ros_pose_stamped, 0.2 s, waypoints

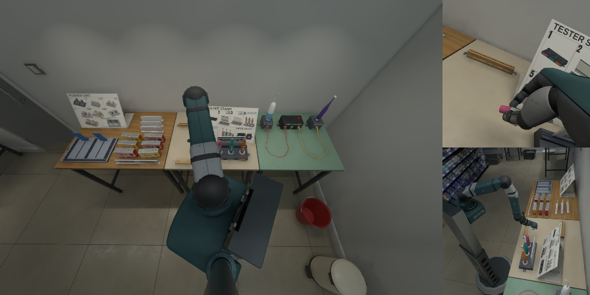R 405 -396 132, 32 6 -95, 26 -96 3, 2, tips 17 34 125, 16 58 125, 6 44 68. Base. Head -64 57. Camera -29 110 1055, 24 -48 -84, -90 -44 0
pose: {position: {x: 0.4047, y: -0.3962, z: 0.1322}, orientation: {x: -0.977, y: -0.133, z: -0.164, w: 0.009}}
gripper: {position: 0.0019}
thumb: {thumb_x: 0.0168, thumb_y: 0.0339, thumb_z: 0.1248}
index: {index_x: 0.0161, index_y: 0.0578, index_z: 0.1253}
middle: {middle_x: 0.0064, middle_y: 0.0439, middle_z: 0.0676}
base: {forward: 0.0000, left: 0.0000, turn_left: 0.000}
head: {pan: -1.114, tilt: 1.002}

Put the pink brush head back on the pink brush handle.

pose: {position: {x: 0.3856, y: -0.3998, z: 0.1525}, orientation: {x: -0.977, y: -0.187, z: -0.106, w: 0.006}}
gripper: {position: 0.0000}
thumb: {thumb_x: 0.0167, thumb_y: 0.0380, thumb_z: 0.1237}
index: {index_x: 0.0161, index_y: 0.0540, index_z: 0.1248}
middle: {middle_x: 0.0063, middle_y: 0.0438, middle_z: 0.0671}
base: {forward: 0.0001, left: 0.0000, turn_left: 0.000}
